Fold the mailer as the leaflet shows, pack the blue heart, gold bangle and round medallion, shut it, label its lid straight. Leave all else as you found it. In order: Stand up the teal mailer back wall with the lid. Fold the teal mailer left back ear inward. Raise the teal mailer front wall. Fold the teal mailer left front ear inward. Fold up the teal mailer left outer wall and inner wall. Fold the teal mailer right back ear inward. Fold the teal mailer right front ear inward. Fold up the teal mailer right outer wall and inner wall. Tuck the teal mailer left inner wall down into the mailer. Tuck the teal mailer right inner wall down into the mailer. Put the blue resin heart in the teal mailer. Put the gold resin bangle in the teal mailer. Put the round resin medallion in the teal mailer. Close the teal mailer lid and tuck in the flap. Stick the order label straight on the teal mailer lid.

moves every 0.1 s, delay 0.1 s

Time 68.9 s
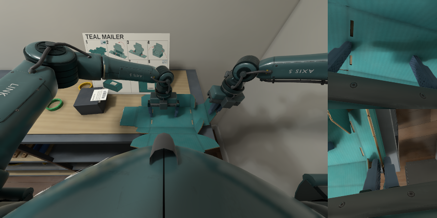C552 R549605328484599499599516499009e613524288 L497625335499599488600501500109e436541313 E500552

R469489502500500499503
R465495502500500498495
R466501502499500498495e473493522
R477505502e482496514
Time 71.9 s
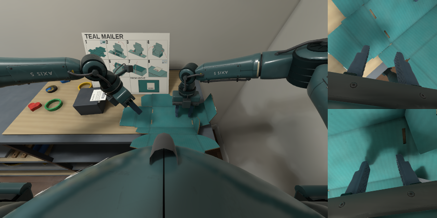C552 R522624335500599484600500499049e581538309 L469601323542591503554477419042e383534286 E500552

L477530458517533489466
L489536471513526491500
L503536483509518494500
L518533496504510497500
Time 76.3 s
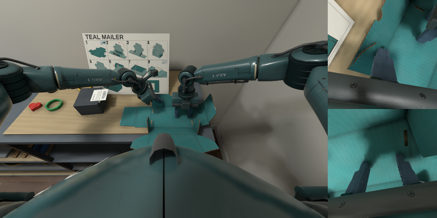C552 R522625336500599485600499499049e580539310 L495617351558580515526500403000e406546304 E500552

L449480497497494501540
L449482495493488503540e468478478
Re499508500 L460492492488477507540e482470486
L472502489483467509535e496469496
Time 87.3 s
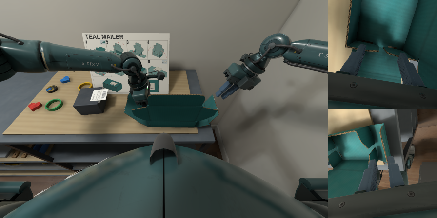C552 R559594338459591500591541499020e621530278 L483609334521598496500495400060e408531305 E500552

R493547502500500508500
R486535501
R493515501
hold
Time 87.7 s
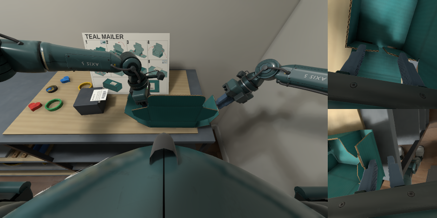C552 R559609338450587500587550499020e622538277 L483609334522597495500495400060e408531305 E500552

hold
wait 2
R499500501
hold
hold
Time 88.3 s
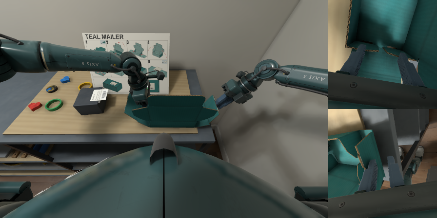C552 R558609338450587500587550499020e622538277 L483609334522597495500495400060e408531305 E500552

R500501501
hold
R499501501499500501529 L499508499498500501496
R491507500499500514500 L499508500
R481514501500499529540
R474512501501500529532e497525501 L499508499
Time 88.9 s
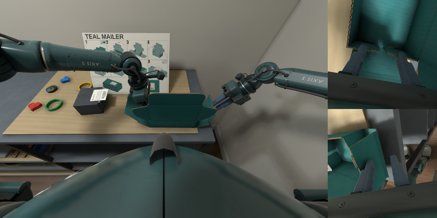C552 R556611337439579499579561499034e622540276 L483609334522598495500495400056e408531305 E500552

R466503502501501520527
R462495502500500508500
R464492500500500498500
R467494500500500489500
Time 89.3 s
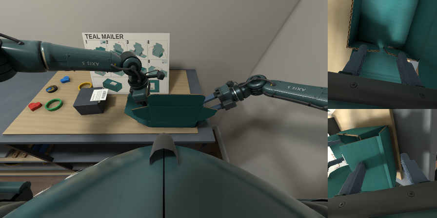C552 R541611338422563499563578500066e620548278 L483609334522598495500495400056e408531305 E500552

R470498501500500481494
R479503503502500475500
R490507505506501472492
R497510507508503471500
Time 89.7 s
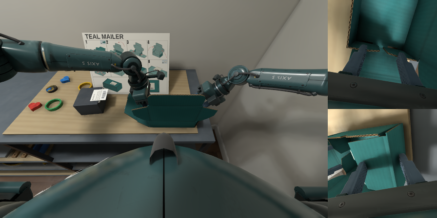C552 R531611338444583502583556501056e613539288 L483609334522598495500495400056e408531305 E500552

R499511508510504471492
R503514509511504470500e462477526
R505516510512505472490e461487524
R507519511515506478490e474504517
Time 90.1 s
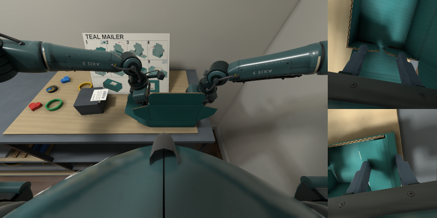C552 R531614342487597520599513502038e596524302 L483609335522598495500495400056e409532306 E500552

R505520511519504486490e485514511
R506515509521503493500e498517504
R505512508521501498500e502517501
R504509506514501500500e502513500
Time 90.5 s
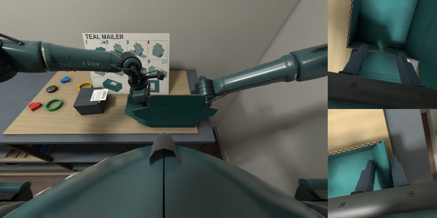C552 R532620345500588548600500499028e593530304 L483609334522598495500495400055e408531306 E500552

R502504503506500500486e503507499
R503502502e505504498
R507502502500500499490e508506496
R507502502500501499490
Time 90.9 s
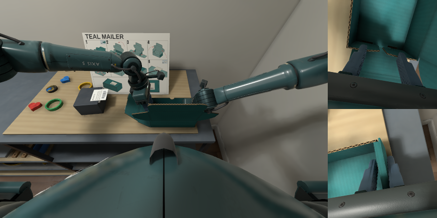C552 R533621345499585552600502500018e594532304 L483609334522597495500495400056e408531305 E500552

R507502502
R506503502500500498500
hold
R505507502500500498495
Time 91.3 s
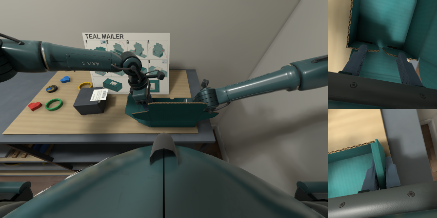C552 R534620345498585552600502500012e596533303 L483609334522597495500494400056e409531306 E500552

R505512502500500498495
R505518502
R505524502 L499508500
R505526502499501499500
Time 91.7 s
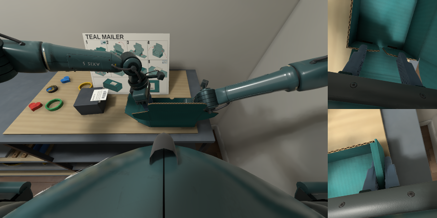C552 R534621346499585553600501500010e596533304 L483609335522597495500495400056e409532306 E500552

R505527501499501499510
R505527501
R500501503500500500500 L500502503499500500500
hold
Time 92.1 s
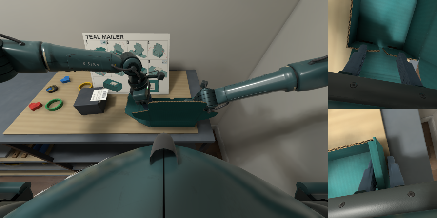C552 R534622344499588548600501500020e596533303 L483609334522597495500494400056e408531305 E500552

L500503503
R501502502504500500490
R501502501502500500500
hold
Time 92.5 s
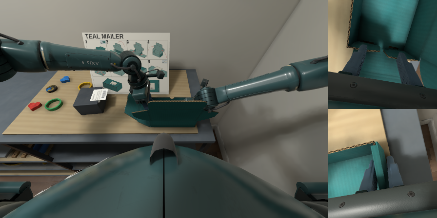C552 R534621346499586552600502500013e596534302 L483608335522597495500495400056e408531305 E500552

hold
R502502501503499499503 L500506500501500501500
R504501502503499499497 L500508500502500502495
R504502501502499499500 L500510501502500502500
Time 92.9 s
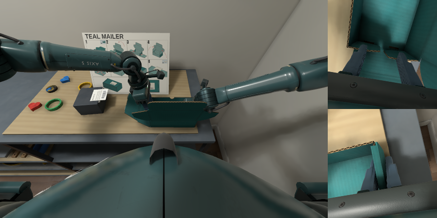C552 R534620346499585553600501500014e596534302 L483609335522598497500497400055e408531305 E500552

L500510501502500501500
L499510501
hold
R504508502
R504513502e499506501 L499510501501500501500
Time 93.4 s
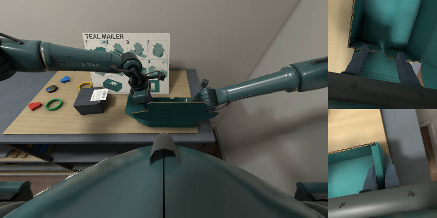C552 R534620346499585553600501501010e597534303 L483609335521598499501499400051e409531306 E500552

R504518502e498509502
R504522502501500499500e496512502
R504523501500500499497
R504523501500500499510
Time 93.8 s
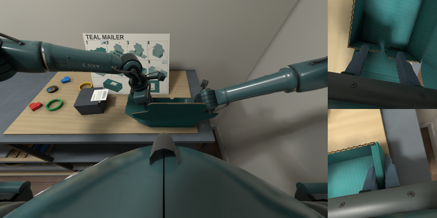C552 R534621347499584554600501501010e596534304 L483610336521598500501500400051e409531306 E500552

hold
hold
R504517503
R504514504
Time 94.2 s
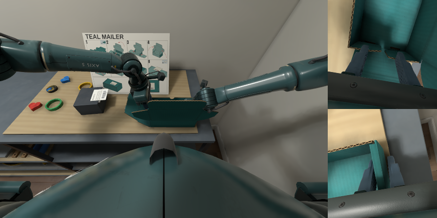C552 R534622346499587550600501501020e595533304 L483609336521598500501500400050e408531306 E500552

R504512504506500499492
R504511504
R504511504
hold
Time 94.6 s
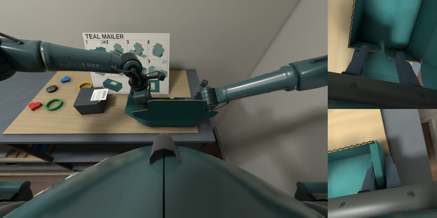C552 R534622346498586550600501501012e596533303 L483609336521598500501500400050e409531306 E500552

hold
hold
hold
L495487503498496500469
L491468505497490500500
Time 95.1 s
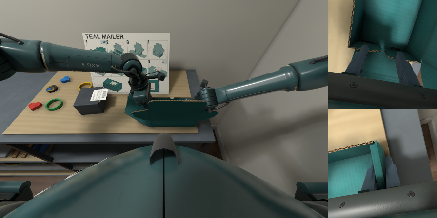C552 R534622346498586551600501501012e596534303 L483609336521598500501500400050e409531306 E500552

L490466505494473499500
L489478502489456499500e489485492
L488487502486448498500e489488492
L488489502486447498500e489487491
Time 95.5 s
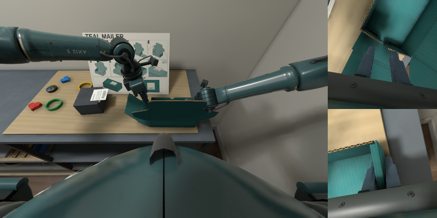C552 R534622346498586551600501501012e596534303 L479598336522598499538490408024e404525302 E500552

L488489502486447498500
L485490502487448497500
L469493503487454494500
L451499502489463491500
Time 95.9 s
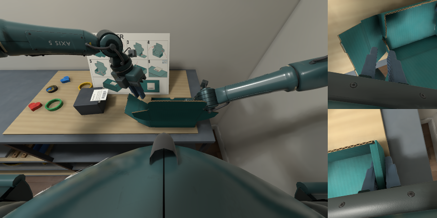C552 R534622345498586551600501501012e596534303 L473593336527596499590474464019e398520298 E500552

R504512504505500498500 L441511502493479488500
L447524501497493486500
L477540502499500488500e483526484
L508548502500501492500e502522505
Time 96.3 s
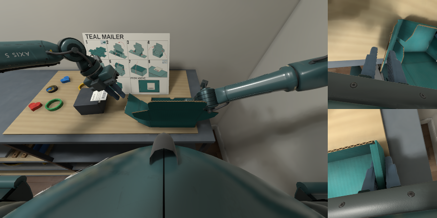C552 R534622346499586551600501501012e596534303 L452596337543590500590457500019e381528283 E500552

R504512503 L516534502500500496500e506514509
L508513502500500499500
hold
hold
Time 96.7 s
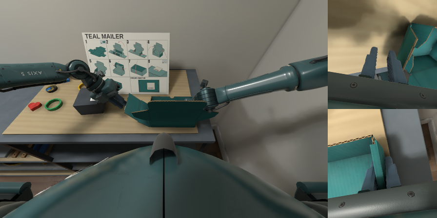C552 R534622345499586551600501501012e596533303 L454609337551586500586449500019e381534284 E500552

hold
hold
L501501500
hold
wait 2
